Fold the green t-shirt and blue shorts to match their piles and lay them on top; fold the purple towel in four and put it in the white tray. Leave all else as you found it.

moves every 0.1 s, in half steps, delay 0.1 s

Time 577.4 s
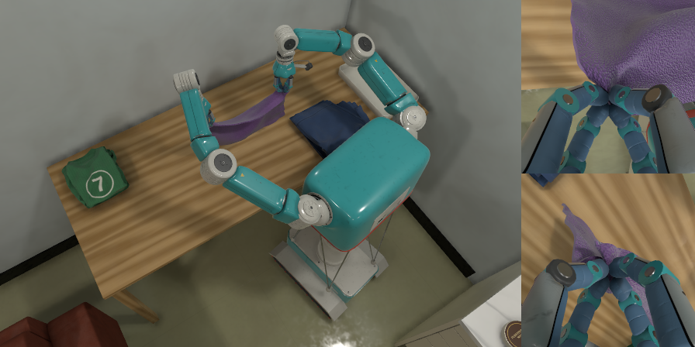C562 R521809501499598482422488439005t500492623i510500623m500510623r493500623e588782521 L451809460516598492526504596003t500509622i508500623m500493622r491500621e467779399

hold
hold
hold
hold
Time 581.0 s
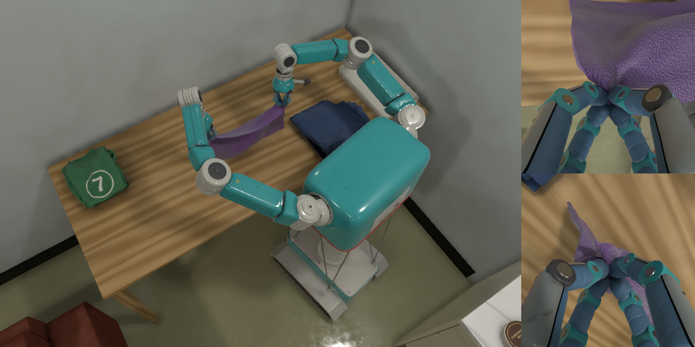C562 R521829500499598482422488438005t500492623i510500623m500510623r493500623e590792527 L451829459516598492526504596003t500509622i508500623m500493622r491500621e463785394

hold
hold
hold
hold
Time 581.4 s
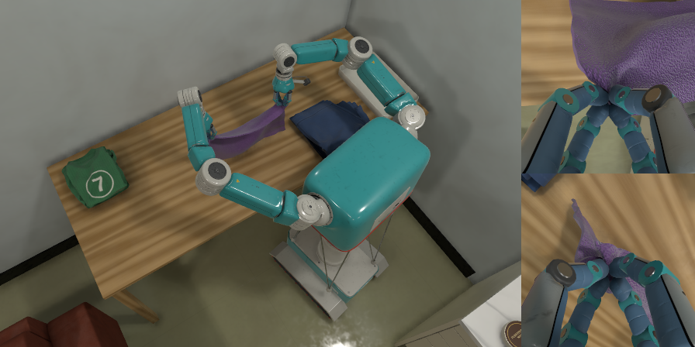C562 R521829500499598482422488438005t500492623i510500623m500510623r493500623e590792527 L451829459516598492526504596003t500509622i508500623m500493622r491500621e463785394

hold
hold
hold
hold
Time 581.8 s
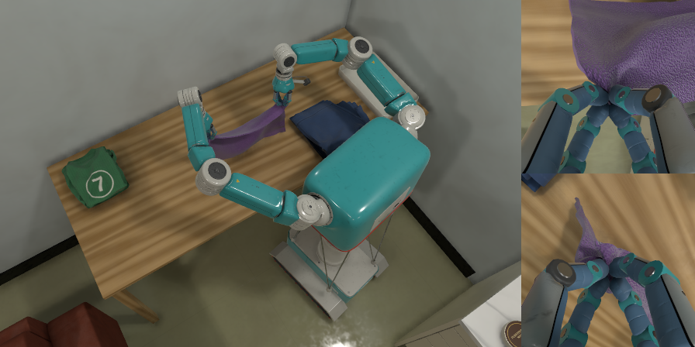C562 R521829500499598482422488439005t500492623i510500623m500510623r493500623e590792527 L451829459516598492526504596003t500509622i508500623m500493622r491500621e463785394

hold
hold
hold
hold
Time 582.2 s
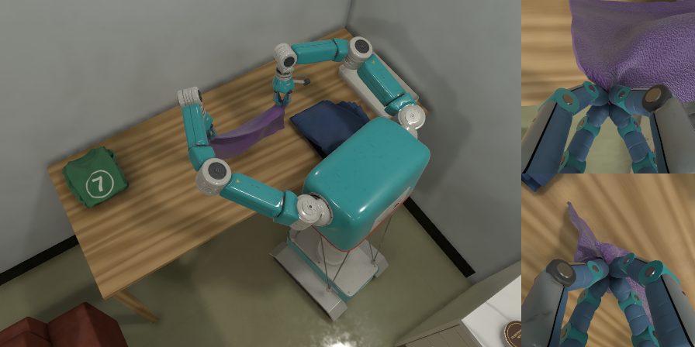C562 R521829500499598482422488439005t500492623i510500623m500510623r493500623e590792527 L451829459516598492526504596003t500509622i508500623m500493622r491500621e463785394

R505498494 L504498495
R509500488 L506498488500500503500
R511502482 L511500482
R515502476 L515502476500500503500
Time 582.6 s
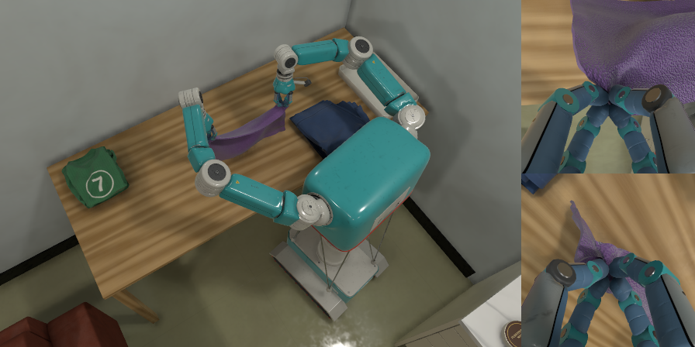C562 R522830499499598482422488439005t500492623i510500623m500510623r493500623e590792528 L452829458515598492526504596003t500509622i508500623m500493622r492500621e462785393

R518504471e511494504 L517506470
R522508469 L518508464498500504500
R524512465 L521510462
R526514461 L523512460498500504500
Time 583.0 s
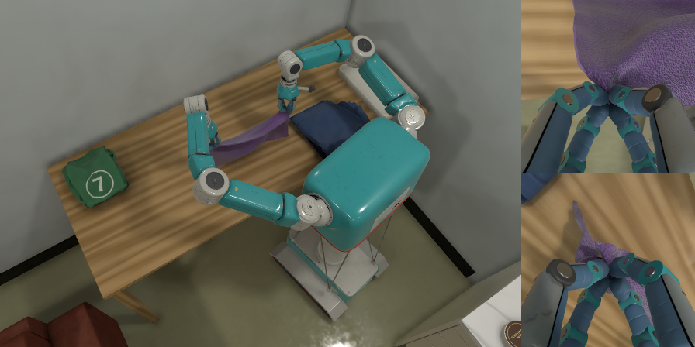C562 R526832493499598482422488439005t500492623i510500623m500510623r493500623e592792529 L455832451513599491526505596003t500509622i508500623m500493622r492500621e461785386

R525518459 L523518460e499496461
R523522460 L521522462
R523526463 L523526463
R521530464 L521530464
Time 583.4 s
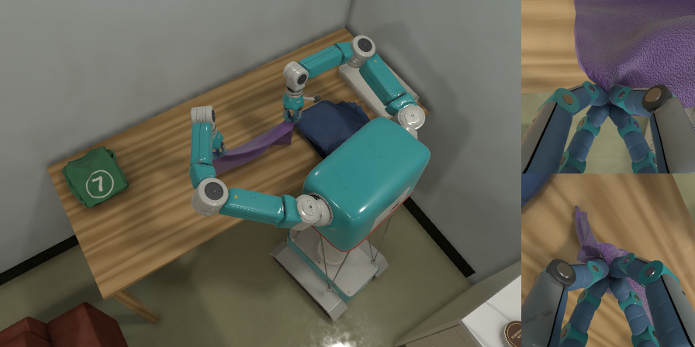C562 R531836484499598482422488439005t500492623i510500623m500510623r493500623e593793530 L460836443512599490526506596003t500509622i508500623m500493622r492500621e461785377

R520532467 L519532466
R520534467 L520534467
R520534467 L520534467
R518534467 L520534467498500501500
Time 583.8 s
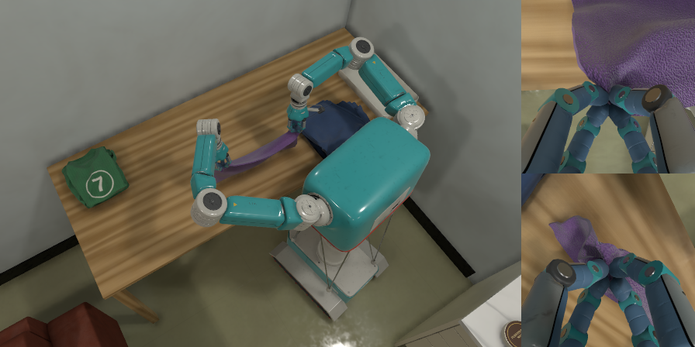C562 R535844477499598482422488439005t500492623i510500623m500510623r493500623e592796531 L464844436512599490526506596003t500509622i508500623m500493622r492500621e460787369

R518534467 L518534467497500500500
R519534468497500500500 L519534468496498498500
R519534468496500498500e496512501 L519534468
R517532470 L518532471496500498500
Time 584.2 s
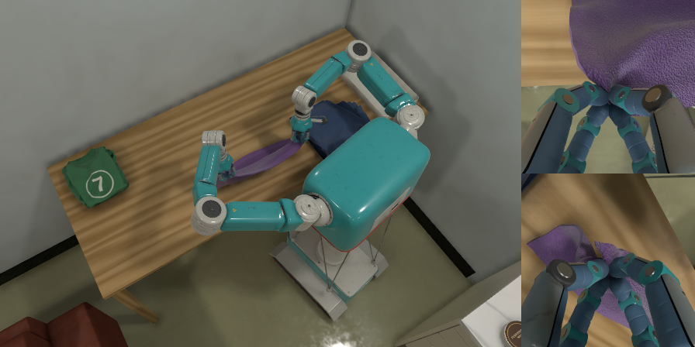C562 R539852470500598481422488439005t500492623i510500623m500510623r493500623e591800531 L468852429513599488526508596003t500509622i508500623m500493622r492500621e460789364

R518530471497498500500 L516530471
R516530475 L514530475
R513524480497500500500 L513524480499500498500
R510518483 L512518483
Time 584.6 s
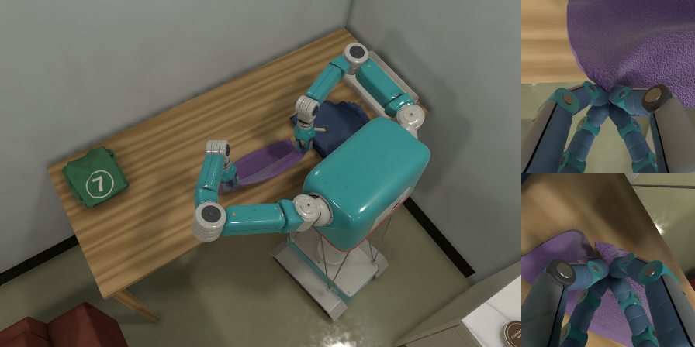C562 R542859465500598479422487439005t500492623i510500623m500510623r493500623e589803530 L471859424514598487526509596003t500509622i508500623m500493622r492500621e460791360

R508514487499500498500 L508512487497500500500
R506508491 L506508491
R502502496 L504504495
hold
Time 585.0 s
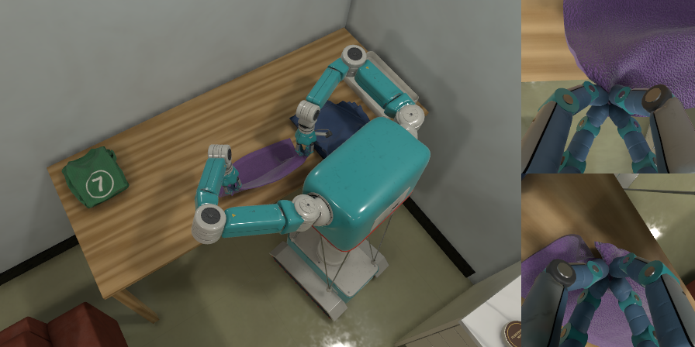C562 R544862463501598478422487439005t500492623i510500623m500510623r493500623e588805530 L473862421514598485527511596003t500509622i508500623m500493622r492500621e460792358

R502498499
hold
hold
E501502
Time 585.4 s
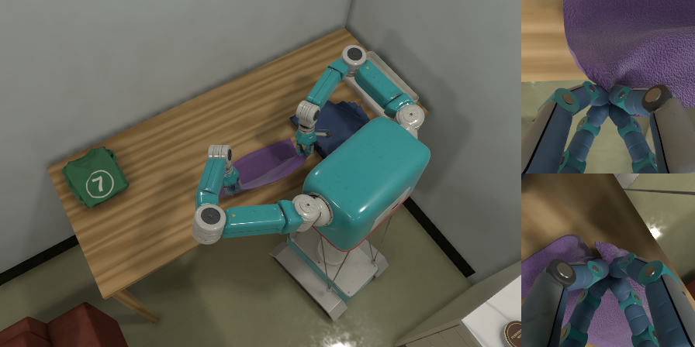C562 R544863462501598478422487439005t500492623i510500623m500510623r493500623e588805530 L472862421514598485527511596003t500509622i508500623m500493622r492500621e460793358

E505519
E513545
E520569
E521575
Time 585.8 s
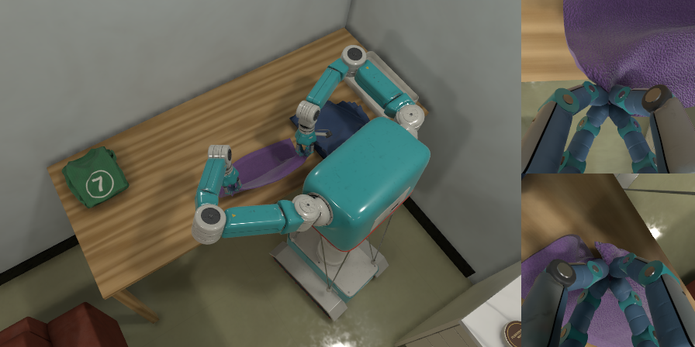C562 R544863462501598478422487439005t500492623i510500623m500510623r493500623e588805530 L472862421514598485527511596003t500509622i508500623m500493622r492500621e460793358

E516558
hold
hold
hold
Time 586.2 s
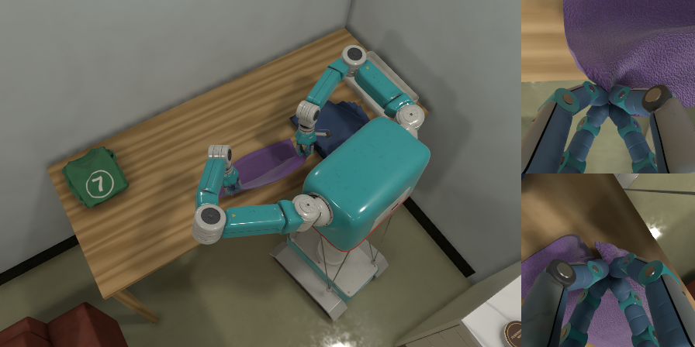C562 R544862463501598478422487439005t500492623i510500623m500510623r493500623e588805530 L472862421514598485527511596003t500509622i508500623m500493622r492500621e460793358

hold
hold
hold
R504492500 L498492497
R510486501 L495486491
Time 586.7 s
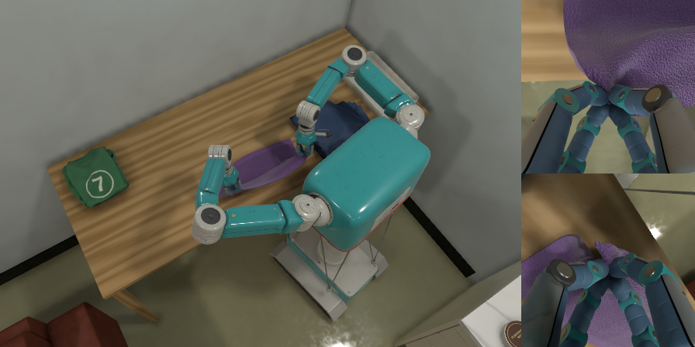C562 R544862463501598478422487439005t500492623i510500623m500510623r493500623e588805530 L472862421514598485527511596003t500509622i508500623m500493622r492500621e460793358

R516480500 L493480485
R519476496 L493476481
R517480490 L499480479
R517486485 L505484481
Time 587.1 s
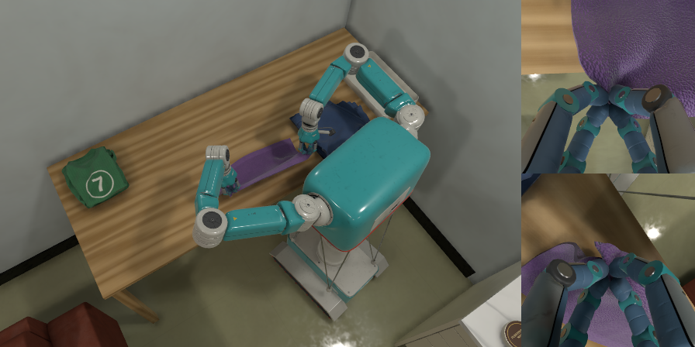C562 R547858462501598478422487439005t500492623i510500623m500510623r493500623e590803531 L471859418514598485527510596003t500509622i508500623m500493622r492500621e461792355

R516488481 L510488478
R516490476 L513490476
R514494477 L513494478
R511496484 L510496482
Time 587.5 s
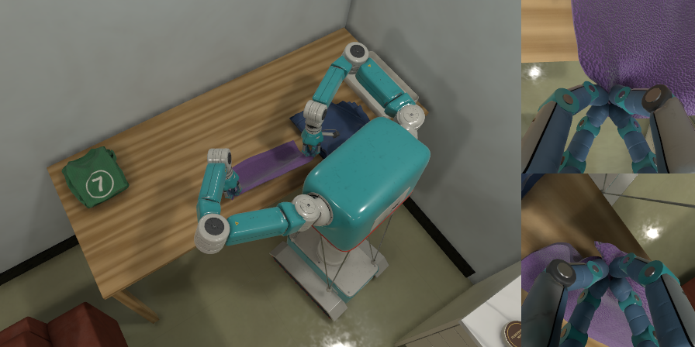C562 R550857458501598478422487439005t500492623i510500623m500510623r493500623e589801530 L473857414514598486527510596003t500509622i508500623m500493622r492500621e463791350

R508498490
L501498495
hold
hold
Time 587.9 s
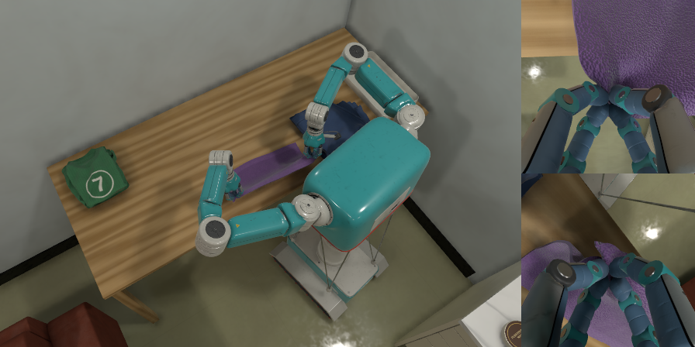C562 R551856456501598478422487439005t500492623i510500623m500510623r493500623e588801529 L474857412514598485527510596003t500509622i508500623m500493622r492500621e464791348

hold
hold
hold
hold
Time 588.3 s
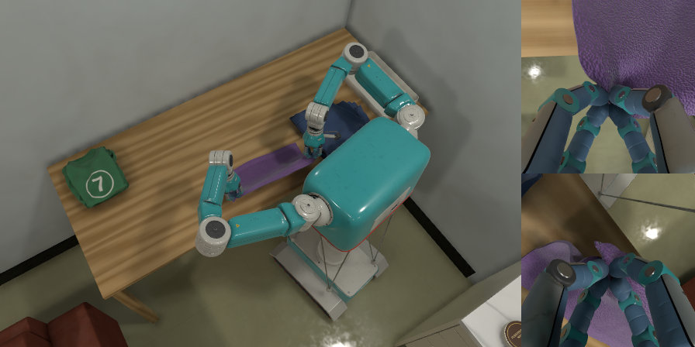C562 R551856456501598478422487439005t500492623i510500623m500510623r493500623e588801529 L474857412514598485527510596003t500509622i508500623m500493622r492500621e464791348

hold
hold
hold
hold
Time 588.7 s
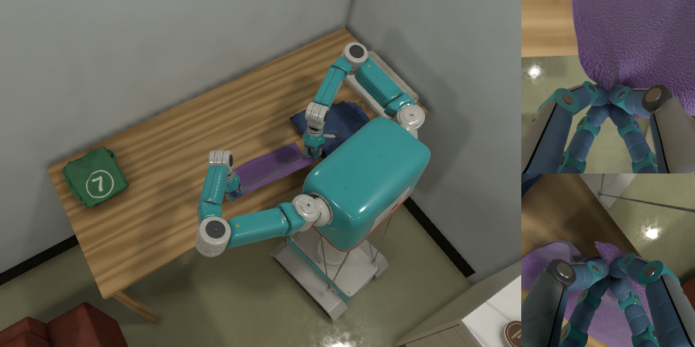C562 R551856456501598478422487439005t500492623i510500623m500510623r493500623e588801529 L474857412514598485527510596003t500509622i508500623m500493622r492500621e464791348

R503492501 L499490498
R501482502 L498480501
R499470505 L498468504
R498460508 L496460505
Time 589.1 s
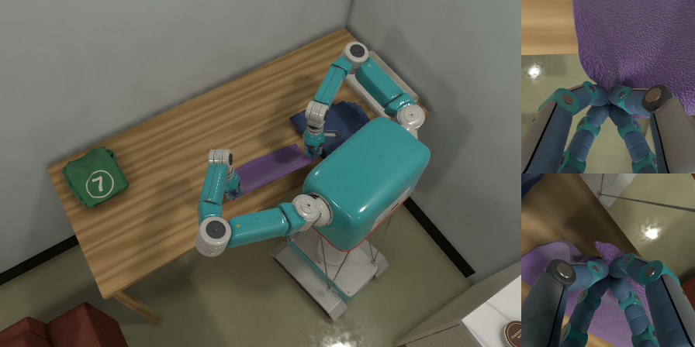C562 R550854457501598478422487439005t500492623i510500623m500510623r493500623e588800529 L474854412514598485527510596003t500509622i508500623m500493622r491500621e464791348

R496452509 L494452509
R496448512 L491448512e503482510
R495448515e514470501 L492448514
R493448516 L490448515
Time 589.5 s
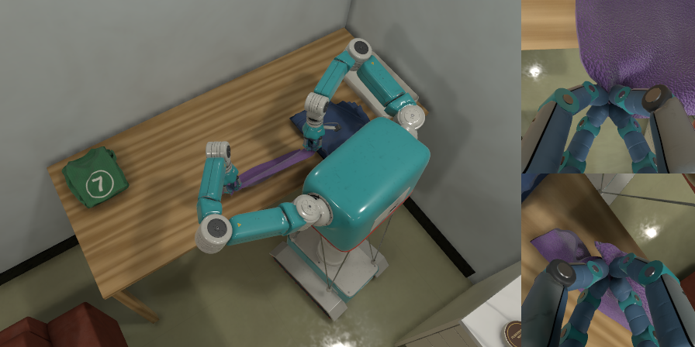C562 R549844459501598478422487439005t500492623i510500623m500510623r493500623e590796529 L473844415514598486527510596003t500509622i508500623m500493622r491500621e464788349

R491450517 L489450516
R489452521 L488450519
R489452525 L487452522500500500500
R488454526 L486452523
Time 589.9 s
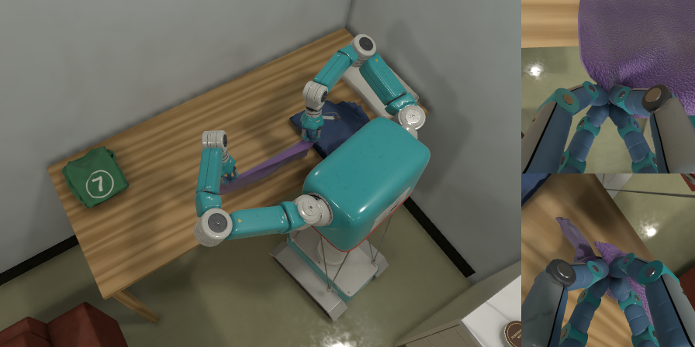C562 R547834463501598478422487439005t500492623i510500623m500510623r493500623e592790529 L470834419514598485527511596003t500509622i508500623m500493622r491500621e464785353

R487458524 L484458524
R488464523 L486464523
R491472520 L488472519
R494480513 L493480511
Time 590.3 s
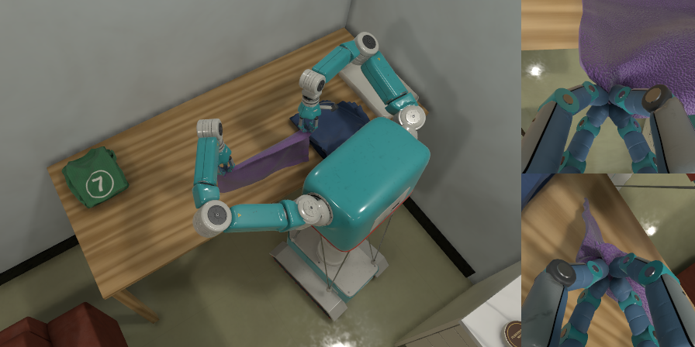C562 R544826468501597478422487439005t500492623i510500623m500510623r493500623e594788529 L467826424514598485527510596003t500509622i508500623m500493622r491500621e464783359

L496488505
R501496502
hold
hold
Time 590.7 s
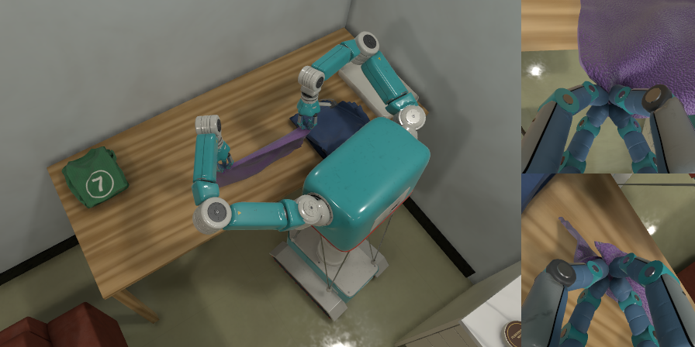C562 R543825469501598478422487439005t500492623i510500623m500510623r493500623e594787528 L467825425514598485527510596003t500509622i508500623m500493622r491500621e463782361

hold
hold
hold
hold
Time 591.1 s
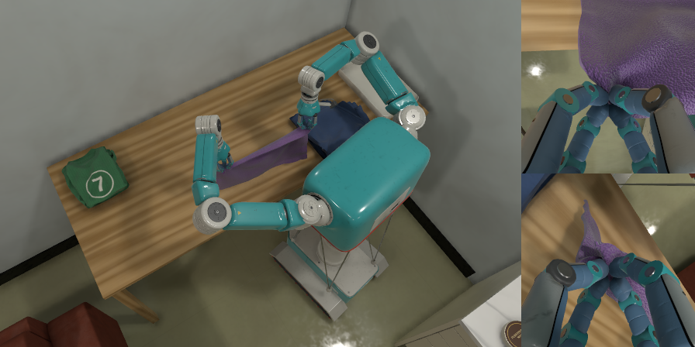C562 R543825469501598478422487439005t500492623i510500623m500510623r493500623e594787528 L467825425514598485527510596003t500509622i508500623m500493622r492500621e463782361

hold
hold
hold
hold
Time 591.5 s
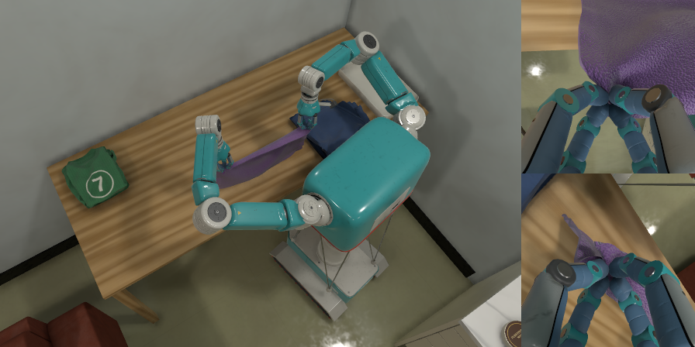C562 R543825469501598478422487439005t500492623i510500623m500510623r493500623e594787528 L467825425514598485527510596003t500509622i508500623m500493622r491500621e463782361

hold
hold
hold
hold
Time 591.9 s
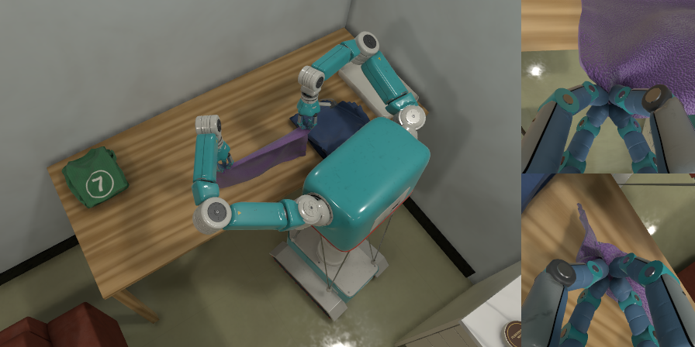C562 R543825469501598478422487439005t500492623i510500623m500510623r493500623e594787528 L467825425514598485527510596003t500509622i508500623m500493622r491500621e463782361

hold
hold
hold
hold
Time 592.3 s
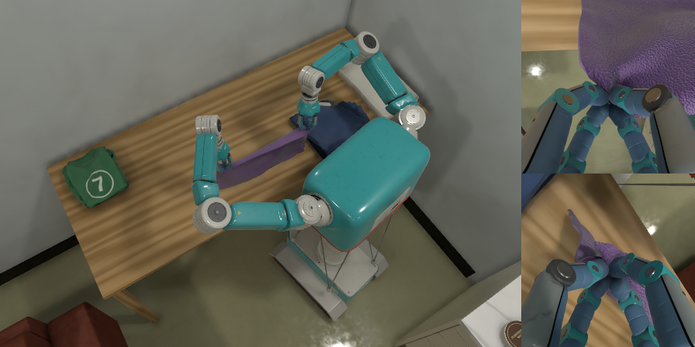C562 R543825469501598478422487439005t500492623i510500623m500510623r493500623e594787528 L467825425514598485527510596003t500509622i508500623m500493622r492500621e463782361

hold
hold
hold
hold
